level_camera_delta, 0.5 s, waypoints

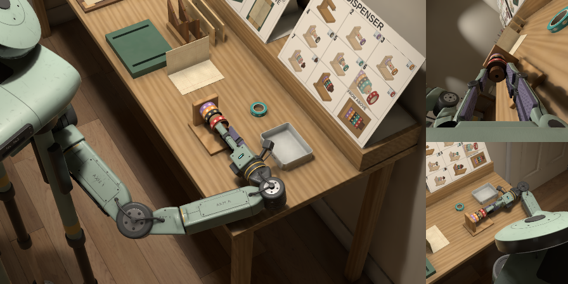R 22 1496 1302, -50 0 87, 45 85 26, 37. Base. Camera 1571, -1 76 65, 100 1 0

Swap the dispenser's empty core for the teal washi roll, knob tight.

R500499500461500568481
